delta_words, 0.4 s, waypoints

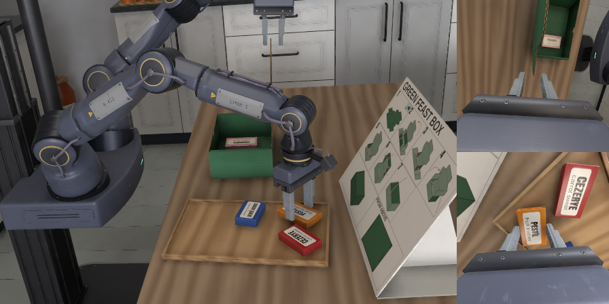R 102 666 1032, 0 100 0, -71 0 -70, 54. L 92 425 1535, -8 96 -25, -100 -7 5, 32. Base. Camera 699, -4 45 89, 100 8 0

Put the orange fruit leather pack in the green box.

R left 18 up 47 away 6 ccw 3 close 2 L right 0 B500500500
